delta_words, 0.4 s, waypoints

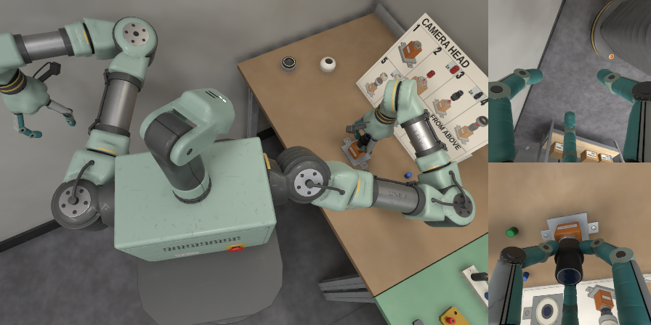R 382 869 445, 0 100 0, 25 0 97, 30, tips 0 -24 146, 20 11 146, -19 13 146. L -492 702 419, 0 100 0, 99 1 -12, 81, tips 0 49 146, 42 -24 146, -42 -24 146. Base. Camera 1781, 0 92 39, 100 0 0

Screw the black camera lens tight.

R right 1 up 1 cw 15 close 15t500532481i463478471m535474470 L right 0 open 1t500500500i500500500m500500500 B500500500
